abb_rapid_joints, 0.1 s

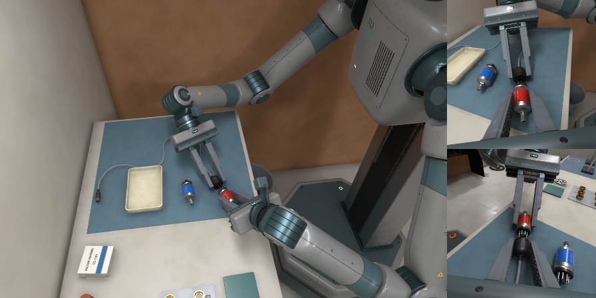R joints 39 4 -32 83 -102 97 -65, 551 103 22, -34 73 -60, 91 42 0, 31. L joints 8 36 -9 123 73 -72 146, 522 168 23, 34 -74 -58, -91 -42 0, 31. Torso joints 670. Camera 600 695 792, -8 -68 -73, -99 13 -1
T_ROB_R: MoveAbsJ [39.5,4.3,-32.0,82.5,-102.1,97.0,-65.5], vmax, fine, tool0;
T_ROB_R: g_MoveTo 31.2;
T_ROB_L: MoveAbsJ [7.7,35.5,-9.0,122.5,72.6,-72.4,146.3], vmax, fine, tool0;
T_ROB_L: g_MoveTo 31.0;
Set_torso [669.6];

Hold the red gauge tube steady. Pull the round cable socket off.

T_ROB_R: MoveAbsJ [39.9,5.0,-31.8,82.1,-101.7,97.4,-66.0], vmax, fine, tool0;
T_ROB_R: g_MoveTo 21.2;
T_ROB_L: MoveAbsJ [7.6,35.9,-8.9,122.8,72.4,-72.5,146.5], vmax, fine, tool0;
T_ROB_L: g_MoveTo 21.2;
